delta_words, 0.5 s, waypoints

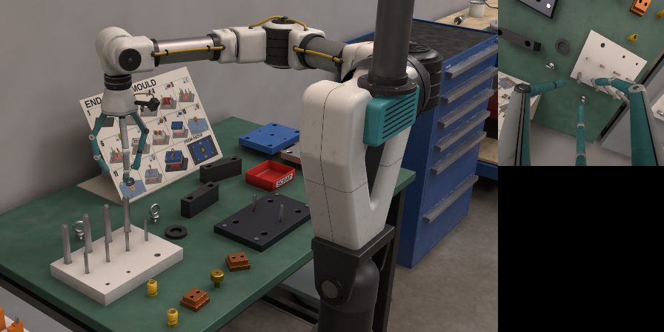R -274 689 1448, 0 100 0, -67 0 -74, 65, tips 0 -37 200, 34 19 200, -34 19 200. Base. Camera 1735, 1 42 91, 100 -3 0

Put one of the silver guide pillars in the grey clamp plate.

R down 37 ccw 4 close 32t500516499i485492499m515491499 B500500500
